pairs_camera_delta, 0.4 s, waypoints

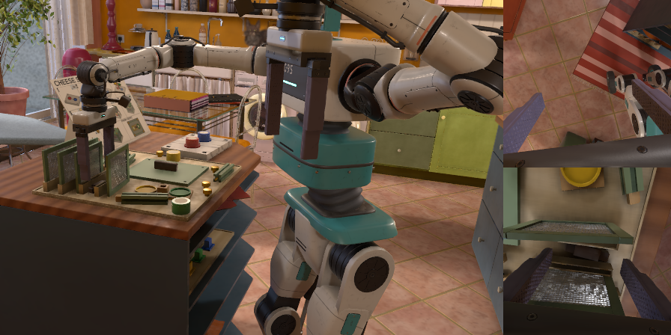R -419 5 1261, -6 95 32, -28 29 -92, 100. L 59 -46 729, -5 95 32, -35 -32 88, 128. Base. Camera 1356, 5 -95 -32

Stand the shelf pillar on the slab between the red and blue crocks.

R: position x=-2 y=+43 z=+14 rotation rx=-0.4 ry=+0.1 rz=-0.3 | L: position x=+0 y=+0 z=+0 | base forward=+0 left=+0 turn_left=+0.0
